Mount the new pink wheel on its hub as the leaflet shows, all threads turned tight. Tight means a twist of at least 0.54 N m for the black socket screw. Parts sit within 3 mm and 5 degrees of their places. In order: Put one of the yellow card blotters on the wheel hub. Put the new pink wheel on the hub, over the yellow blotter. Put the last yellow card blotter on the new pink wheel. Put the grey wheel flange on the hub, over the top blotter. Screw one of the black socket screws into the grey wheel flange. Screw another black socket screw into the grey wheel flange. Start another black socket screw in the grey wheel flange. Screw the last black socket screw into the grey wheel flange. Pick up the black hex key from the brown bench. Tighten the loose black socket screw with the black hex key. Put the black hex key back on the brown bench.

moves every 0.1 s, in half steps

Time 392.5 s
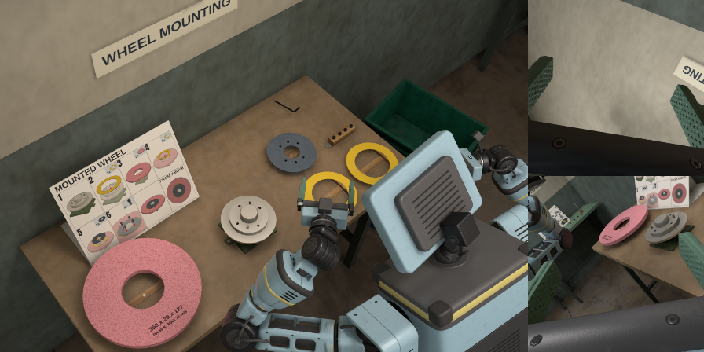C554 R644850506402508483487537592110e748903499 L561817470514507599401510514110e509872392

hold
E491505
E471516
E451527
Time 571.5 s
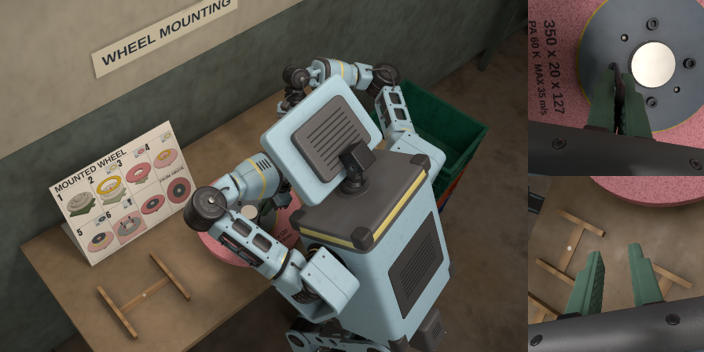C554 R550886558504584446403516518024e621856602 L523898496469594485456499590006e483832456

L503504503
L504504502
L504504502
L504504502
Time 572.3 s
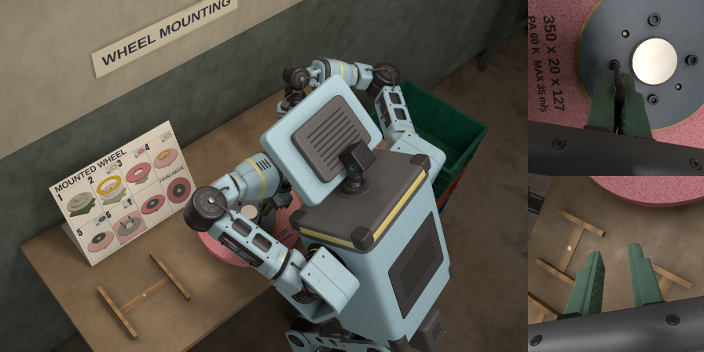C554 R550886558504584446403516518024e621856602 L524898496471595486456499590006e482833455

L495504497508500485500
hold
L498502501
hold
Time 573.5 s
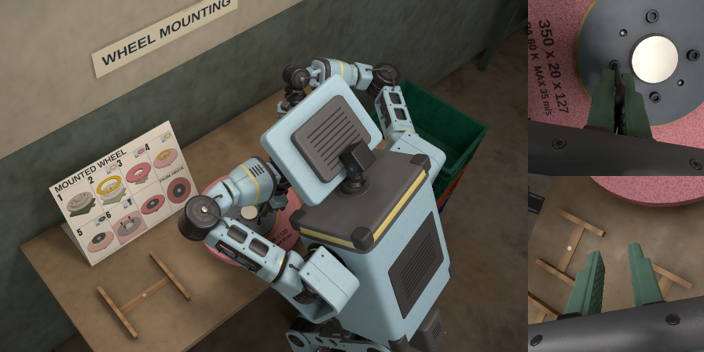C554 R550886558504584446403516518024e622856602 L523899496476597492464499593006e479835450

L500502500499522498500
L502502499500522500500
L502502499500522500500
L502502499500520500500
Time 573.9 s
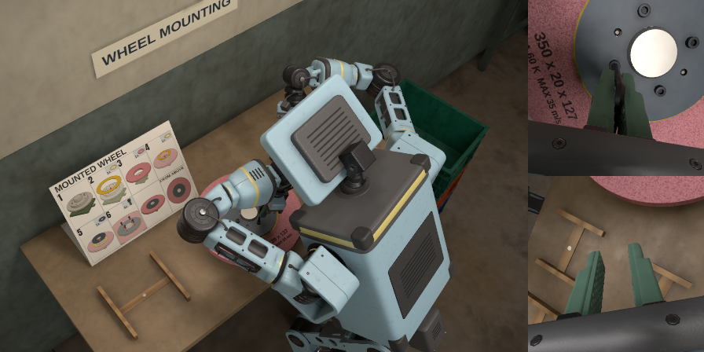C554 R550886558504584446403516518024e621856602 L523899496475597496480499598006e478836449

L500502500499520498500
L500502500499522498500
L500502500499522498500
L502502499502520499500
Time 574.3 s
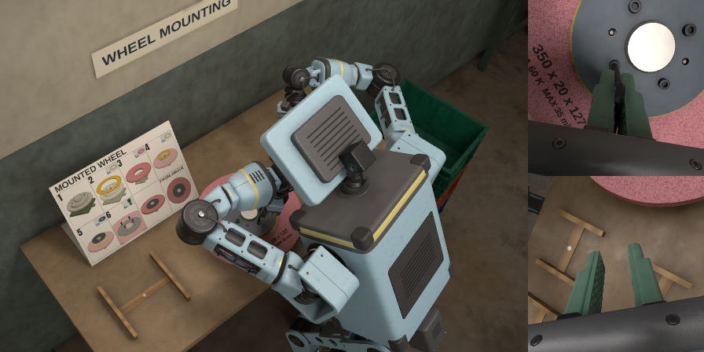C554 R550886558504584446403516518024e621856602 L523899495475597499495500600006e478837448

L502502499502520499500
L500502500499522498500e498498491
L502502499499522498500
L502502499500522500500
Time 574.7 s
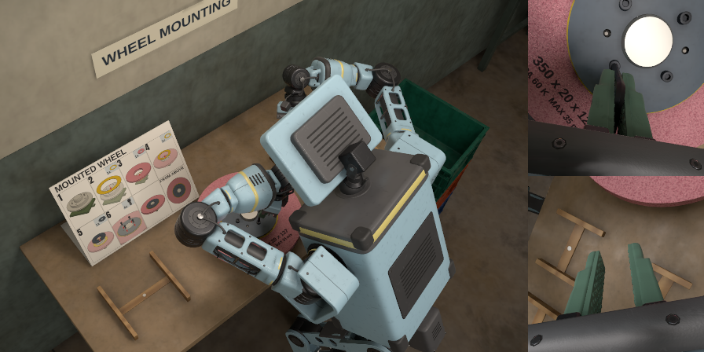C554 R550886558504584446403516518024e621857602 L523899495475597503511500599006e477836446

L502502499502522499500
L500502500500520497500
L500502500499520498500
L500502500499522498500
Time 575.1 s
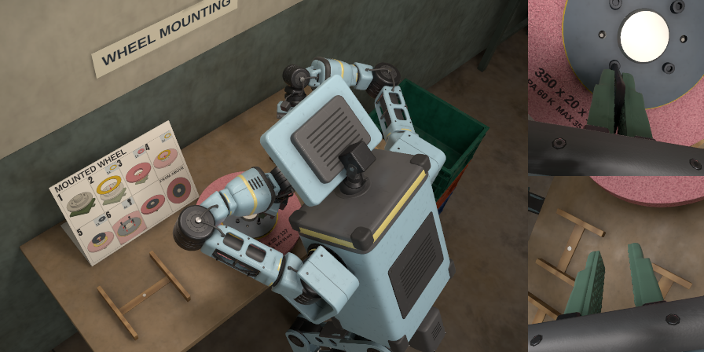C554 R550886558504584446403516518024e621857602 L523899495476597507526500597006e476837444

L500502500499522498500
L502502499500520500500
L502502499502520499500
L500502500500522497500
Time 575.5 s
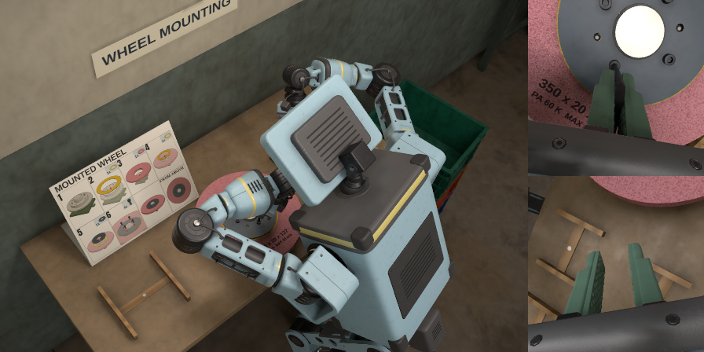C554 R550886558504584446403516518024e621857602 L523899495477597511541500591006e475838442

L500502500499522498500
L500502500499522498500
L500502500499522498500
L502502499502520499500e495502485
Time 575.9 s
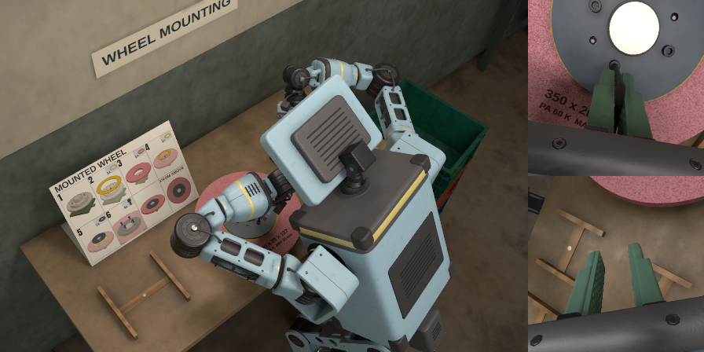C554 R550886558504584446403516518024e621857602 L523899495479597513555500584006e474840440

L502502499502520499500
L500502500499522498500
L500502500499522498500
L503502500500520500500
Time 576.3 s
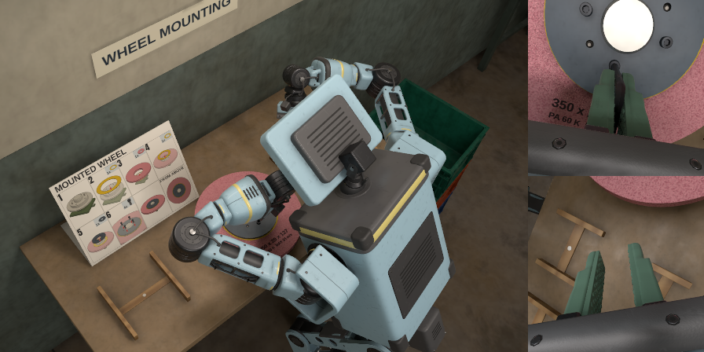C554 R550886558504584446403516518024e622856602 L522899495482597516567500574006e473840437

L503502500500520500500
L500502500500522497500
L500502500500522497500
L500502500500522497500
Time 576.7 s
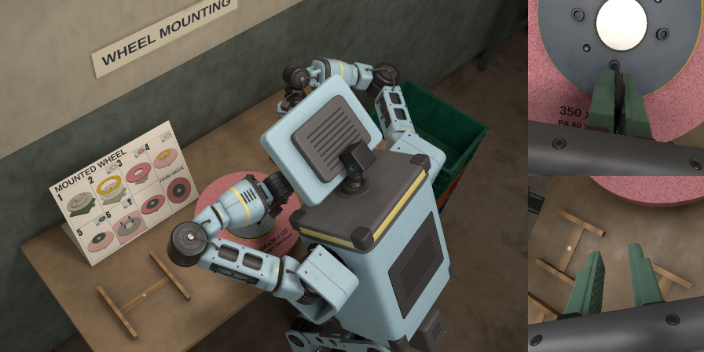C554 R550886558504584446403516518024e622856602 L522899494484597519578500563006e472842434

L501502502499522498500
L501502502499520498500e497498487
L503502500500520500500
L502502499502522499500
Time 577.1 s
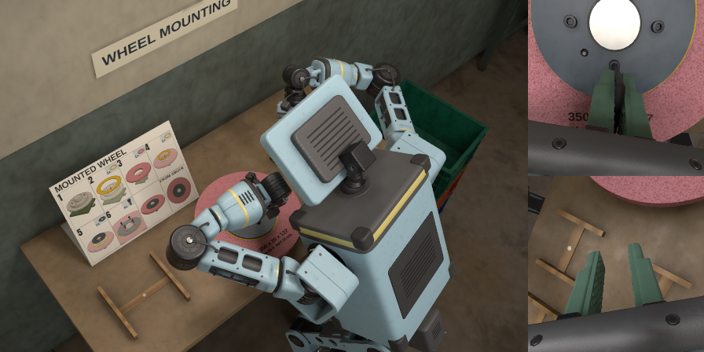C554 R550886558504584446403516518024e622856602 L522899494487597521587501550006e472842432

L500502500500522497500
L500502500500522497500
L501502502499522498500
L501502502499520498500
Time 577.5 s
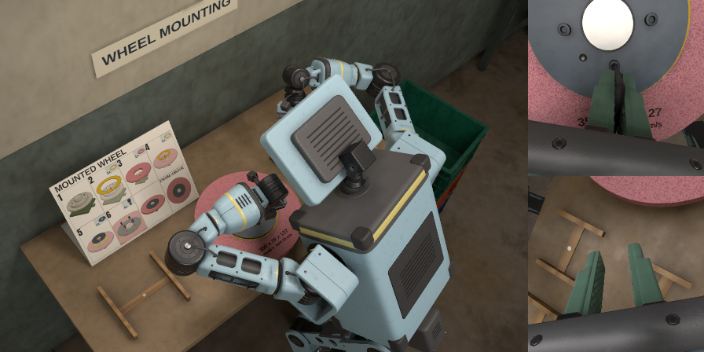C554 R550886558504584446403516518024e622856602 L522899494491597523594501535006e471843429

L500502500500520497500
L502502499502520499500
L502502499502514499500
hold
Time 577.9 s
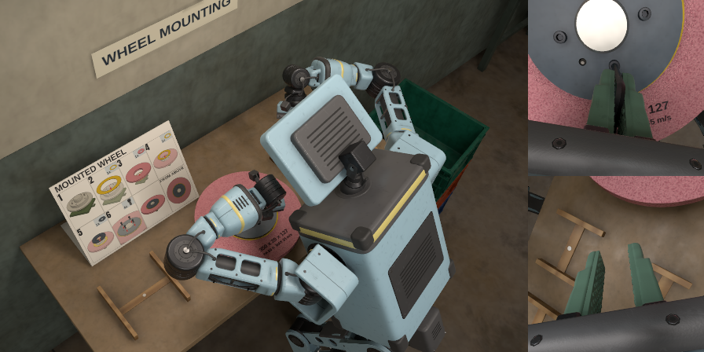C554 R550886558504584446403516518024e622856602 L522899494494597524597500523006e471845427

L501502502
L501502502499500498500
hold
L503502500500496500500
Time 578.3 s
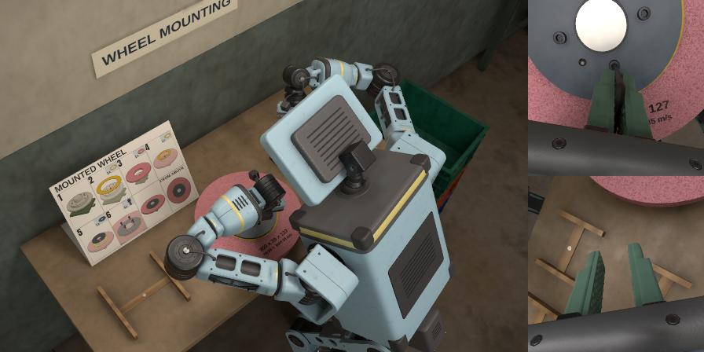C554 R550886558504584446403516518024e622856602 L522899494494597524598500522006e471845427

L504502502500494500500
L501498502
L501494502500498497500
L501490502
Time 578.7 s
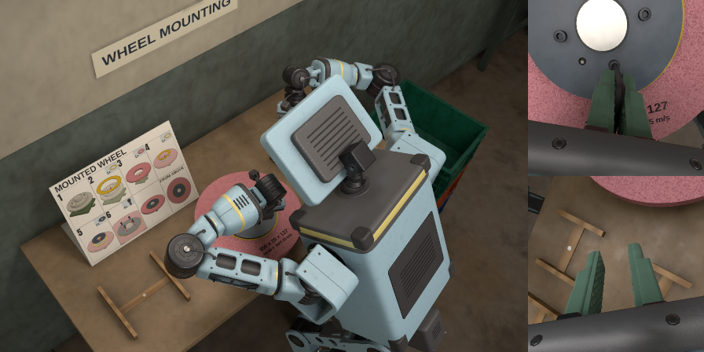C554 R550886558504584446403516518024e622856602 L522898494493597523597501525006e471844428

L501488502
L504492502
hold
hold
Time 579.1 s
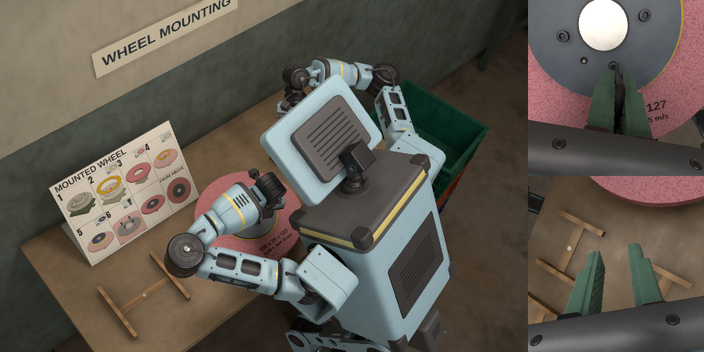C554 R550886558504584446403516518024e622856602 L522897494493597523597501525006e471843428

L503490500502496499500
L501484502502490499500
L498488501502480499500
L498496504500470500500e505484515
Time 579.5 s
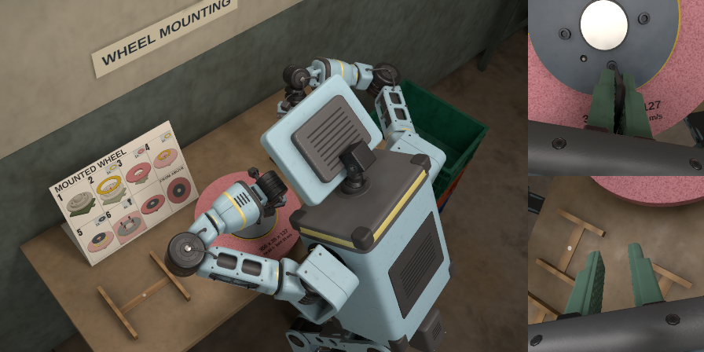C554 R550886558504584446403516518024e622856602 L522895494492597524595500533006e471842428

L500500503501464502500
L500498503501462502500
L498498501501462502500
L498500501501462502500
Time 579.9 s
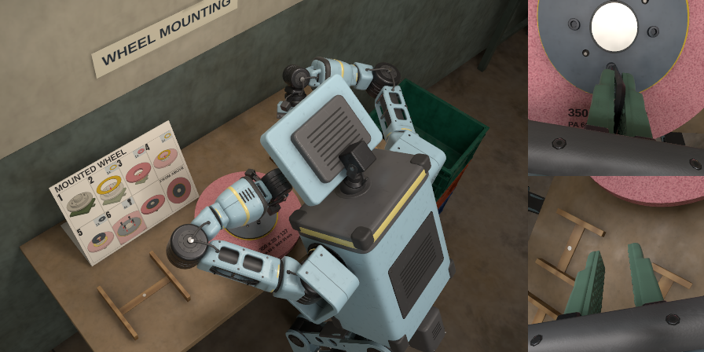C554 R550886558504584446403516518024e622856602 L522894495485597521582500557006e473839432

L498500501501462502500
L498498501501462502500e510482521
L498498501501462502500
L498498501501462502500
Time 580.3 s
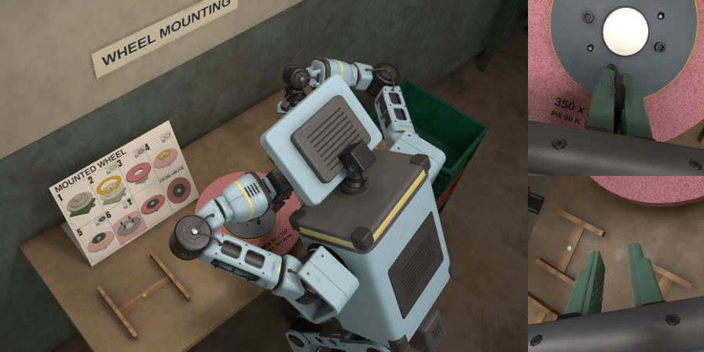C554 R550886558504584446403516518024e621857602 L522894495479596518565500576006e474836437

L498500501501462502500
L498500501501462502500
L500500500501464502500
L500500500501464502500
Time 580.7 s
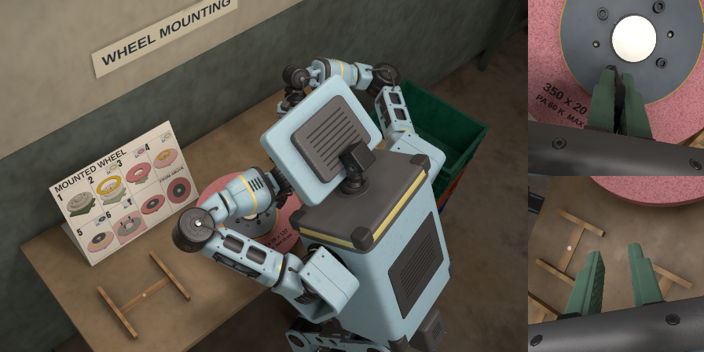C554 R550886558504584446403516518024e621856602 L521894496474596511538500593006e476834442

L501500502500462503500e511484522
L500500503498462501500
L501500502500462503500
L500500500501462502500
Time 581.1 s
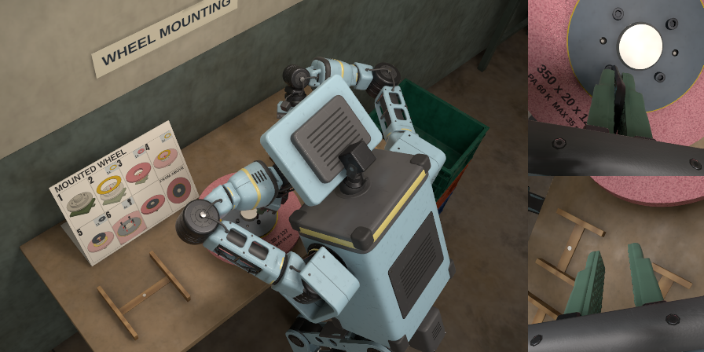C554 R550886558504584446403516518024e621857602 L522894496471596503510500600006e479832446

L500500500501462502500
L500502500498462501500
L500502500500462503500
L503500500500464503500e510490515
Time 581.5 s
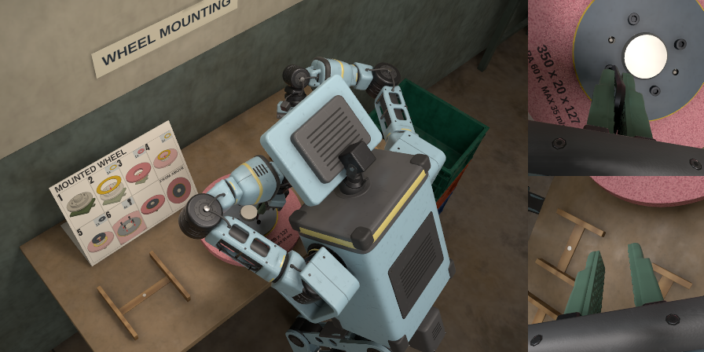C554 R550886558504584446403516518024e621857602 L522895496470595494481500598006e480831450

L503500500500464503500
L503502500498462501500
L501502502498462501500
L500502500498462501500
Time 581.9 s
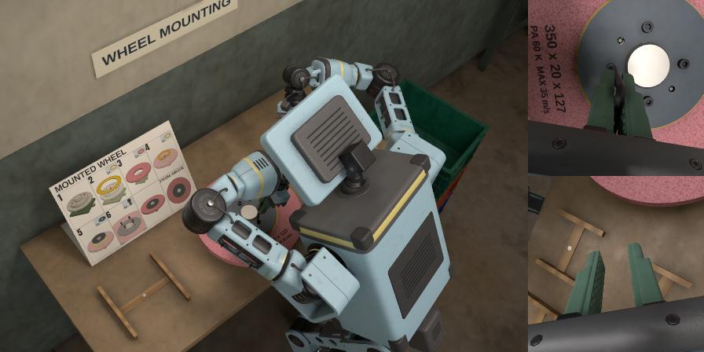C554 R550886558504584446403516518024e621857602 L522895496472595485454500589006e482830453

L502502499500464503500
L503502500500466503500e505492506
L503500500501472502500
L501500502500480500500
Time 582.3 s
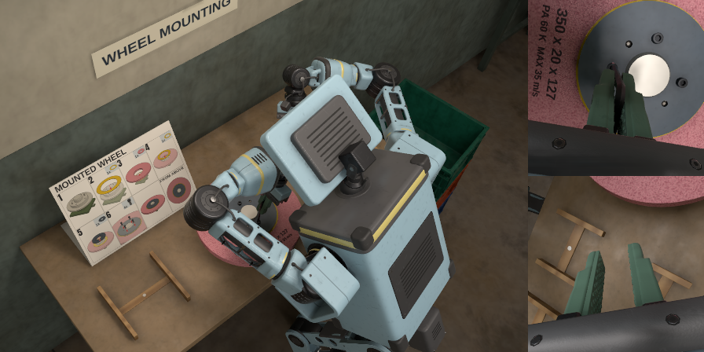C554 R550886558504584446403516518024e621856602 L522895496475594478433500574006e483829454

L502500499500490500500
L500500500500496500500
hold
hold
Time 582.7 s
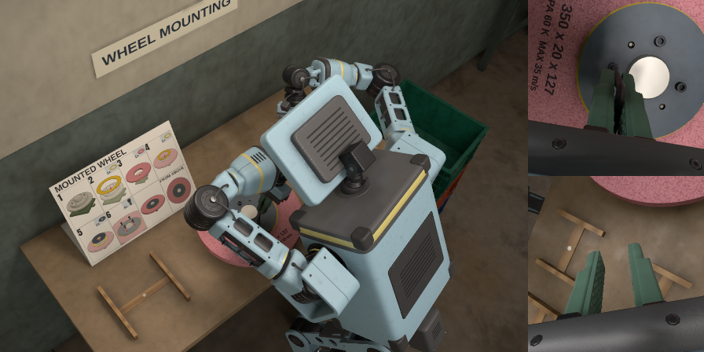C554 R550886558504584446403516518024e621856602 L523895496476594477430500571006e483829455

L499500498
L497504497498504501500
L496506495497506503500
L498508494497506505500
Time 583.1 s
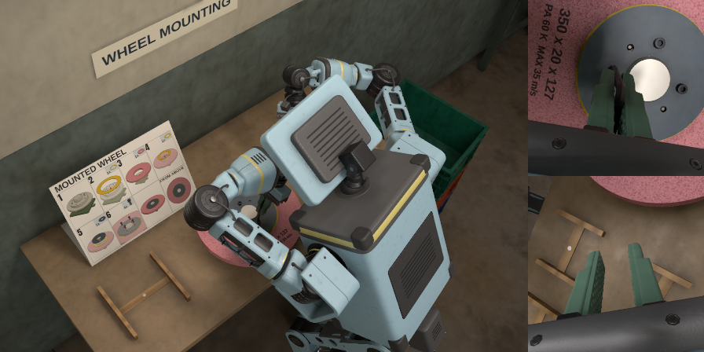C554 R550886558504584446403516518024e621856602 L522896495474594476432500573006e483829455

L498508494
L497506497498502501500
L499506498
L500500500
hold
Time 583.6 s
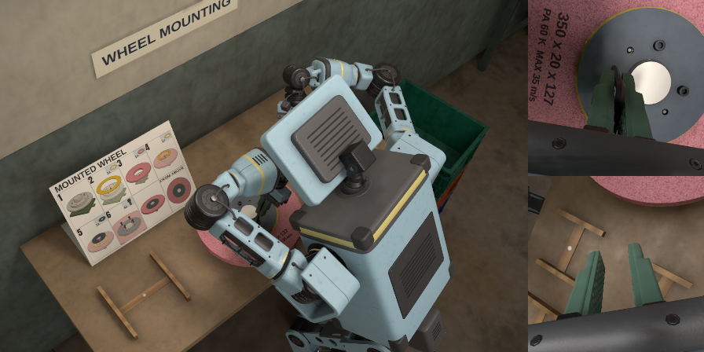C554 R550886558504584446403516518024e621856602 L522897495473593476433500574006e484829455

hold
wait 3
L501500502
L505502506
L508502509
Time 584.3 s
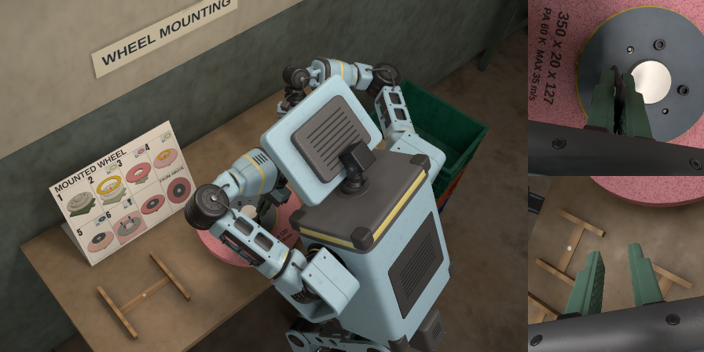C554 R550886558504584446403516518024e621856602 L522897495473593476433500574006e484830456

L505504506
L503504503
L503504503
L503504503
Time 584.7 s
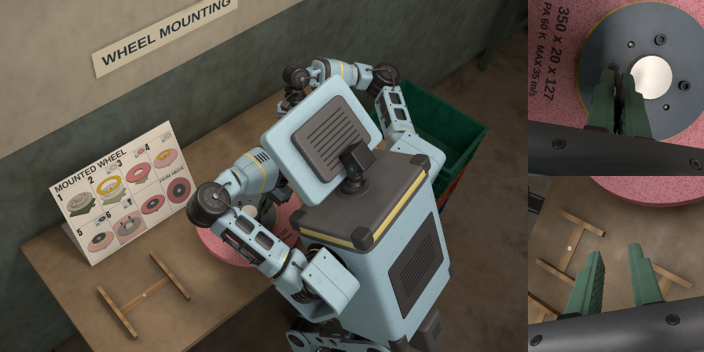C554 R550886558504584446403516518024e621856602 L523897496472593475433500574006e485830457

L504504505
L503500503503500497500
L501500502508500493500
L500502500511500491500
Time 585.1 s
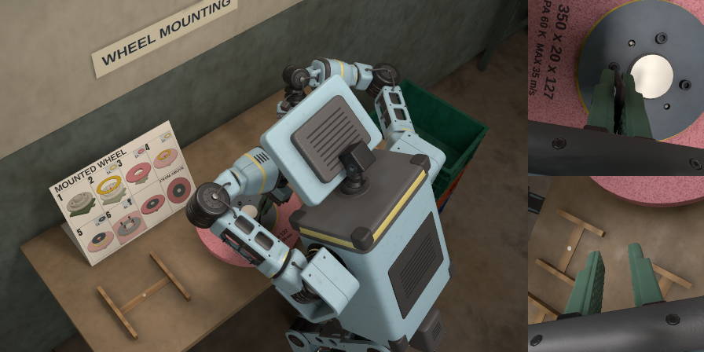C554 R550886558504584446403516518024e621856602 L523897496474594477432500574006e484830457

L497502497511500488500
L497504497509500489500
hold
L500500500
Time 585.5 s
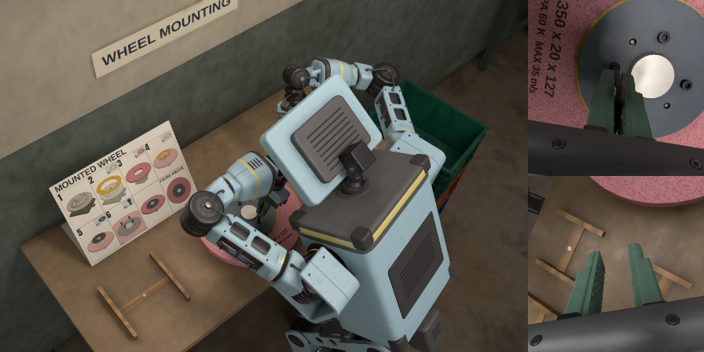C554 R550886558504584446403516518024e622856602 L522898496479596482432499574006e481832452

L500500500
hold
hold
L499500498502510499500
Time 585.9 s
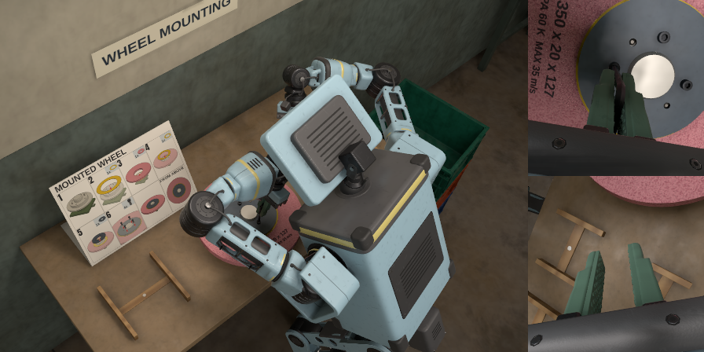C554 R550886558504584446403516518024e622856602 L522898495479596482433499574006e481832452

L500500500500518500500
L500500500500520500500
L500500500500520500500
L500500500500522500500
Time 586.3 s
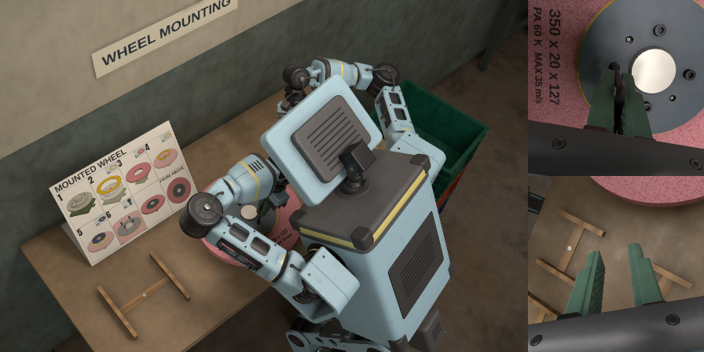C554 R550886558504584446403516518024e621856602 L522898495477596486445499584006e480832451

L500500500500522500500
L500500500500520500500
L500500500500520500500
L500500500500520500500
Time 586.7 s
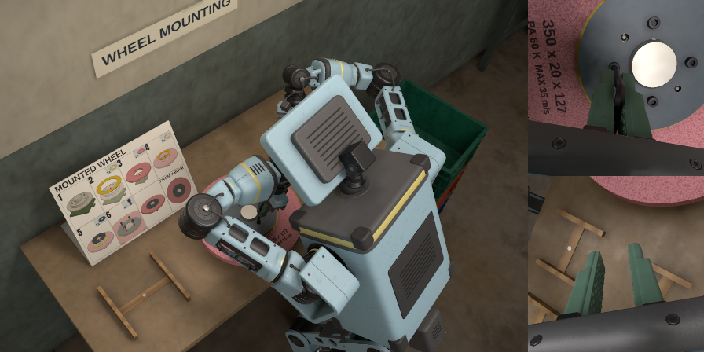C554 R550886558504584446403516518024e621856602 L522898495475596490459499591006e480833450

L500500500500520500500
L500500500500522500500
L500500500500522500500
L500500500500520500500
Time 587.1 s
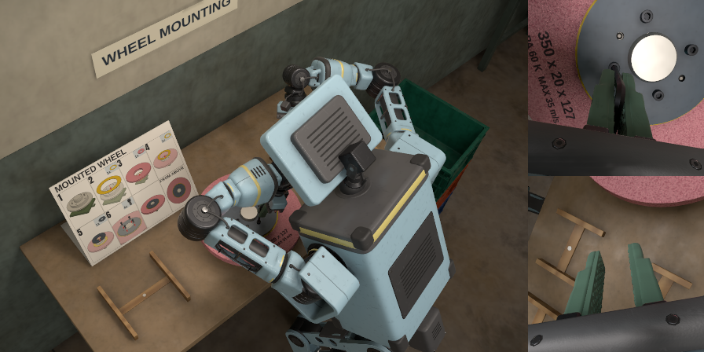C554 R550886558504584446403516518024e621856602 L523898495474596494474499597006e479834450

L500500500500520500500e500494494
L500500500500520500500
L500500500500520500500
L500500500500522500500
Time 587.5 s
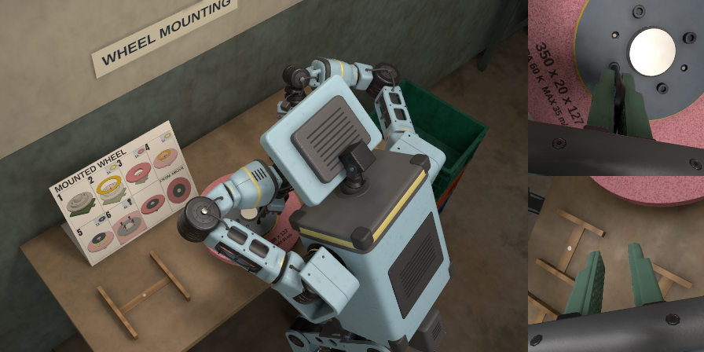C554 R550886558504584446403516518024e621857602 L523898495473596498489500599006e479833448

L500500500500522500500
L500500500500520500500
L500500500500520500500
L500500500500520500500
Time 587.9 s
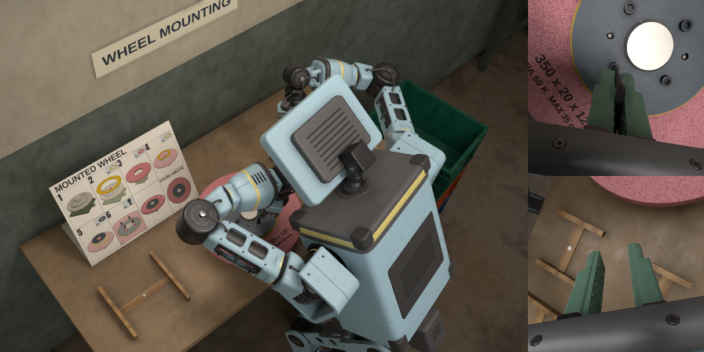C554 R550886558504584446403516518024e621857602 L523898495473596502505500600006e478834447

L500500500500520500500
L500500500500522500500
L500500500500522500500
L500500500500520500500
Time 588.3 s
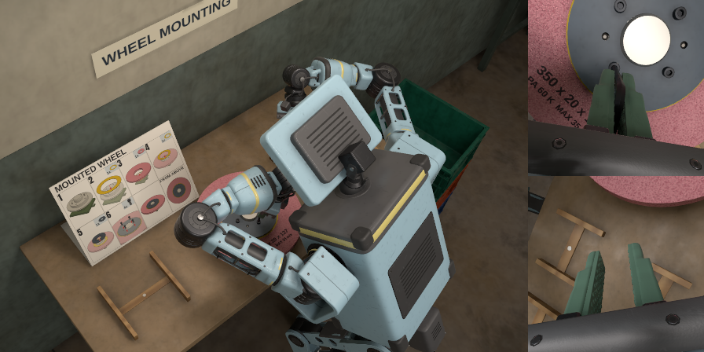C554 R550886558504584446403516518024e621857602 L523898495473596506521500598006e477835445

L500500500502520499500
L500500500502520499500
L500500500500522500500
L500500500500522500500e498496489
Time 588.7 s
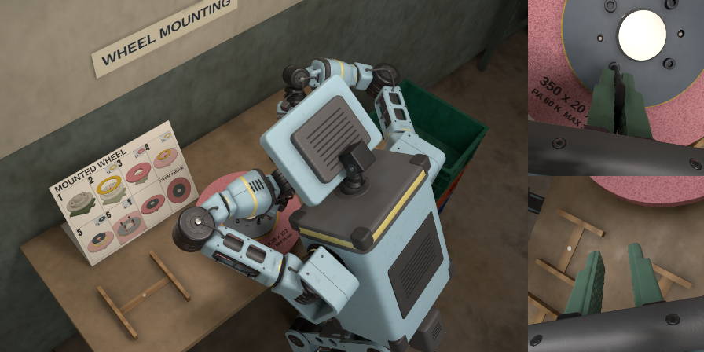C554 R550886558504584446403516518024e621857602 L522898494475596510536500593006e476836443

L500500500500520500500
L500500500500520500500
L500500500500520500500
L498500501499520498500
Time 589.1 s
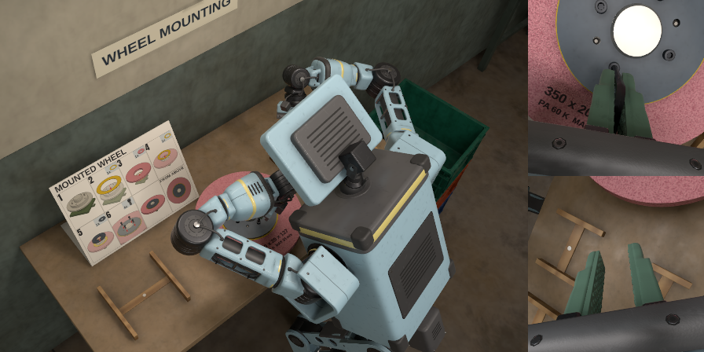C554 R550886558504584446403516518024e621856602 L522898494477596514550500587006e475836440

L498500501499520498500
L500500500500522500500
L501500502501522502500
L500500500502520499500
